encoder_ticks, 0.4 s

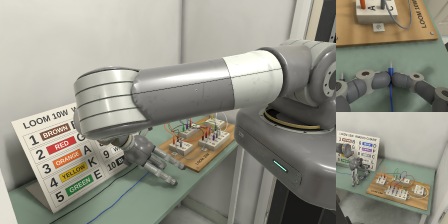R joints -8 90 -59 101 -117 -64 16, 273 -368 26, -66 -18 -73, -39 91 12, 1, tips 0 -15 158, 30 106 171, 0 10 160, -30 111 167. Torso joints 849. Base. Camera 464 377 562, -27 -88 -38, -96 29 1
1957,3077,1379,3198,713,1317,2233,1,0,-15,158,30,106,171,0,10,160,-30,111,167,849,0,0,2048

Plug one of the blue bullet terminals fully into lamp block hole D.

1949,3060,1366,3214,707,1308,2228,0,0,-10,155,30,95,176,0,3,157,-30,99,175,849,0,0,2048
